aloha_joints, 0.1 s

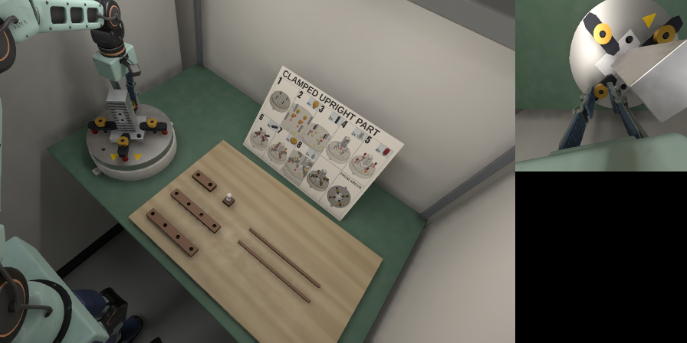R joints -48 53 -18 67 16 63 103, 520 391 134, 0 0 -100, -96 -28 0, 29. Torso joints 440. Base. Camera 203 -291 821, 48 27 -83, 64 -76 12
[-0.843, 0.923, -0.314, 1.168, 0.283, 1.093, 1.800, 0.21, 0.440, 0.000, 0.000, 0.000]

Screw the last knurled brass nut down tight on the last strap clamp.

[-0.861, 0.926, -0.349, 1.165, 0.315, 1.102, 1.952, 0.14, 0.440, 0.000, 0.000, 0.000]
